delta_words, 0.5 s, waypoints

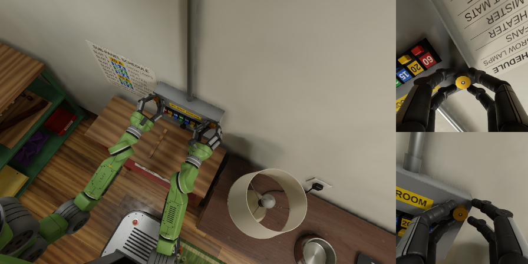R 94 808 364, 46 0 89, 81 -42 -42, 26, tips 18 -17 147, 18 25 149, -18 18 146, -18 -18 147. L -139 810 481, 46 -1 89, -76 -53 38, 19, tips 19 18 147, 18 -18 147, -18 -18 147, -18 18 147. Base. Camera 1972, 4 92 39, 100 -4 0

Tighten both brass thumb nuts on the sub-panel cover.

R left 2 away 2 tipnear 29 tipright 57 close 9t500499500i500491497m500500500r500500500 L left 1 tipnear 30 tipright 57 close 1t500500500i500500499m500500499r500500499 B499499500
